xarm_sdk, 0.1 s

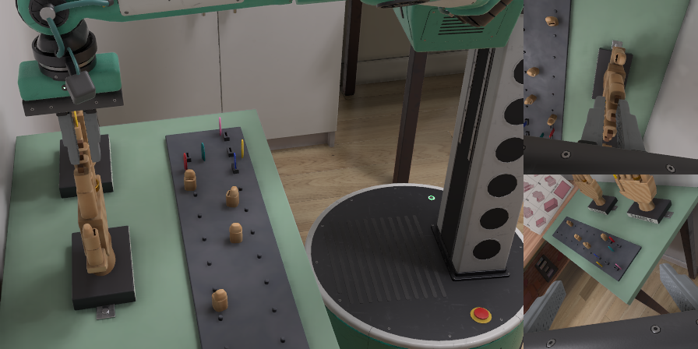R 457 8 261, 31 77 -55, 75 -56 -36, 110. L 664 550 235, 0 0 -100, 99 10 0, 14. Base. Camera 515 1314 787, -7 -78 -62, -100 9 0
right.set_servo_cartesian([457.1, 8.2, 261.3, -146.9, -48.8, 27.2])
right.set_gripper_position(850)
left.set_servo_cartesian([663.5, 549.6, 235.5, -179.9, 0.0, 96.0])
left.set_gripper_position(108)
base.move(0.0, 0.0, 0.0)

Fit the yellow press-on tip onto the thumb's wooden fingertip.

right.set_servo_cartesian([456.9, 8.0, 261.2, -146.9, -48.8, 27.1])
left.set_servo_cartesian([635.8, 527.4, 232.7, -180.0, -0.5, 95.0])
